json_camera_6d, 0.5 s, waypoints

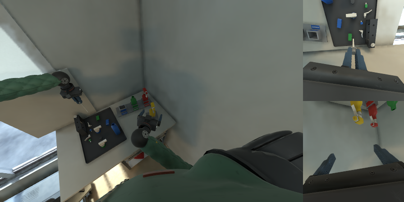R 3 85 662, 28 -43 86, -95 -23 19, 110. L -543 5 760, -1 66 75, -96 22 -20, 11. Base. Camera 901, 0 -66 -75
{"right": {"position": [0.003, 0.085, 0.662], "rotation": [-0.112, 0.871, 0.478, -0.954, -0.228, 0.193], "gripper": 0.110}, "left": {"position": [-0.543, 0.005, 0.760], "rotation": [0.291, 0.719, -0.631, -0.957, 0.215, -0.196], "gripper": 0.011}, "base": [0.000, 0.000, 0.000]}

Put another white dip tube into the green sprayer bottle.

{"right": {"position": [0.003, 0.086, 0.661], "rotation": [-0.111, 0.871, 0.478, -0.955, -0.228, 0.192], "gripper": 0.110}, "left": {"position": [-0.435, -0.056, 0.787], "rotation": [0.291, 0.720, -0.630, -0.957, 0.217, -0.194], "gripper": 0.009}, "base": [0.000, 0.000, -0.001]}
